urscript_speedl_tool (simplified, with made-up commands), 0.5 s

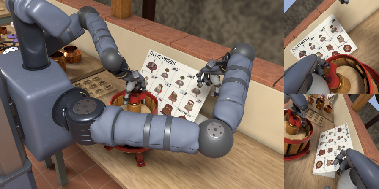R 265 512 802, 0 100 0, -42 0 91, 37, tips 15 11 113, 15 83 113, 6 44 74, -10 40 66, -21 39 60. L -3 575 837, 0 100 0, -70 0 -72, 63, tips 15 6 124, 14 -100 125, 6 -44 74, -10 -40 66, -21 -39 60. Base. Camera 833, 2 56 83, 100 -4 0

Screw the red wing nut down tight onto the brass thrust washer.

right: speedl(in_tool([0.000, 0.000, 0.000, 0.00, 0.00, 0.00]), a=5)
right: rq_move(155)
right: set_thumb([0.000, 0.000, 0.000])
right: set_index([0.000, 0.000, 0.000])
right: set_middle([0.000, 0.000, 0.000])
right: set_ring([0.000, 0.000, 0.000])
right: set_little([0.000, 0.000, 0.000])
left: speedl(in_tool([-0.016, -0.016, 0.000, 0.00, 0.00, 0.00]), a=5)
left: rq_move(87)
left: set_thumb([0.000, 0.000, 0.000])
left: set_index([0.001, 0.002, 0.000])
left: set_middle([0.000, 0.000, 0.000])
left: set_ring([0.000, 0.000, 0.000])
left: set_little([0.000, 0.000, 0.000])
set_base([0.000, 0.000, 0.000])
